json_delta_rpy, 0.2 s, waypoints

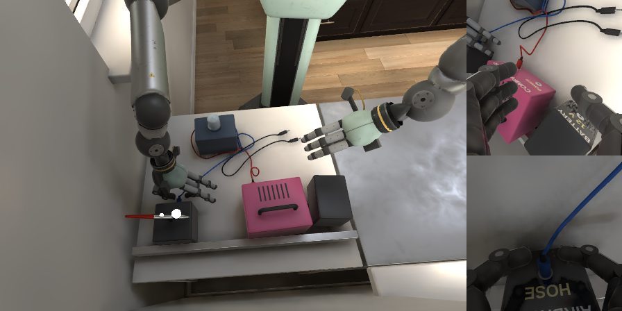R 744 -303 792, 25 9 -96, -18 98 5, 26, tips 0 -22 130, 23 102 130, 0 21 130, -23 99 132. L 604 65 932, 4 -65 -76, -54 62 -56, 60, tips 0 40 145, 23 -38 146, 0 -38 147, -23 -38 147. Base. Camera 940 -75 1470, -46 -12 -88, -15 99 -6

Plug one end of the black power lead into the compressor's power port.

{"right": {"position": {"x": -7.7, "y": 4.2, "z": 16.1}, "rotation": {"roll": 0.0, "pitch": 0.1, "yaw": 1.5}, "thumb": {"thumb_x": 0.0, "thumb_y": -0.3, "thumb_z": -0.4}, "index": {"index_x": 0.0, "index_y": 1.0, "index_z": -0.7}, "middle": {"middle_x": 0.0, "middle_y": -0.4, "middle_z": 0.6}, "ring": {"ring_x": 0.0, "ring_y": 4.0, "ring_z": -3.0}}, "left": {"position": {"x": 10.3, "y": 18.5, "z": -13.2}, "rotation": {"roll": -4.6, "pitch": -10.9, "yaw": 5.0}, "thumb": {"thumb_x": 0.0, "thumb_y": -0.4, "thumb_z": 0.0}, "index": {"index_x": 0.0, "index_y": 0.5, "index_z": 0.1}, "middle": {"middle_x": 0.0, "middle_y": -0.3, "middle_z": 0.0}, "ring": {"ring_x": 0.0, "ring_y": -0.5, "ring_z": 0.0}}}
